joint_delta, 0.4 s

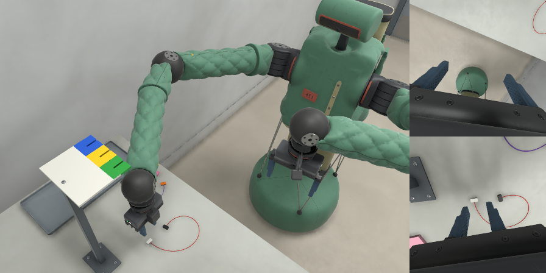R joints 108 30 -110 65 -71 86 -56, 990 -245 76, 0 0 -100, -100 4 0, 34. L joints 113 33 -88 98 -69 102 -113, 741 75 257, 0 0 -100, 0 -100 0, 110. Torso joints 426. Camera 1325 153 983, -59 -36 -72, -53 85 2

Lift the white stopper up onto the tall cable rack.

R488490495480498493539500
